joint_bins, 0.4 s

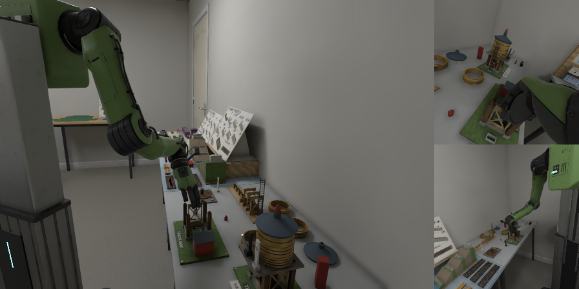R joints -27 31 102 -106 155, 167 -443 98, 6 -21 -98, -81 -58 8, 0, tips 15 40 124, 24 55 125, 6 55 125, -10 38 59. Torso joints 911. Base. Camera -537 -756 524, 92 31 -26, 32 -95 3

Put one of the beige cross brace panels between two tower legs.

129 127 124 131 127 0 128 128 128 128 128 128 128 128 128 128 128 128 128 128 128 128
